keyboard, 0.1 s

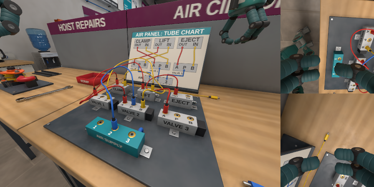R 337 -12 377, 10 99 -3, 7 -4 -100, 20, tips 0 -19 129, 12 18 131, -12 18 130. L -243 -13 163, 18 98 0, 39 -7 92, 20, tips 0 19 129, 12 -18 130, -12 -18 131. Base. Head 0 26. Camera 1057, 0 44 90, 100 0 0

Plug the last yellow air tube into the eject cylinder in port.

L> x1 B -1 0 0.0
